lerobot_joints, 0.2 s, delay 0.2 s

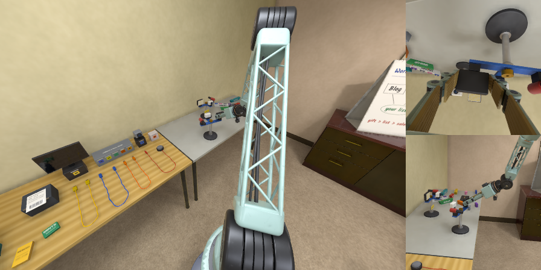R joints 57 46 109 122 38 -153, 698 -703 212, 78 -24 -58, 30 95 0, 74. Torso joints 149. Camera 43 150 812, 57 -55 -61, -69 -72 0
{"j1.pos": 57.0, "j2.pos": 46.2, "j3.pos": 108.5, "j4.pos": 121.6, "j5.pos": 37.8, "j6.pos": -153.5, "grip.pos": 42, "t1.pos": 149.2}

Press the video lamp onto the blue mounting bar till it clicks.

{"j1.pos": 56.9, "j2.pos": 46.7, "j3.pos": 108.4, "j4.pos": 122.1, "j5.pos": 38.0, "j6.pos": -154.0, "grip.pos": 37, "t1.pos": 149.1}
